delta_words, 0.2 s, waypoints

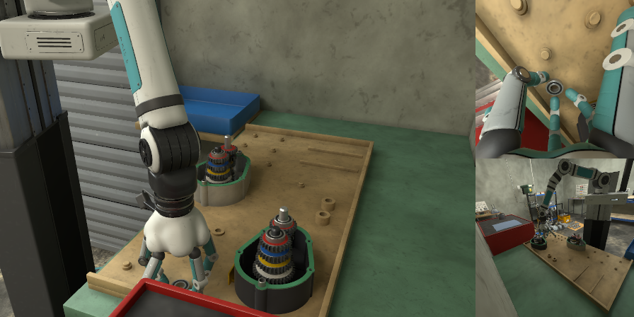R -97 500 561, 0 100 0, 98 0 -21, 40, tips 0 -29 147, 113 -37 129, 17 23 146, -16 23 146, -112 -37 129. Base. Camera 527, 0 43 90, 100 0 0

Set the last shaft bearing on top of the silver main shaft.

R left 1 down 2 away 1 close 4t500504500i500500500m498498500r501498500l500500500 B500500500
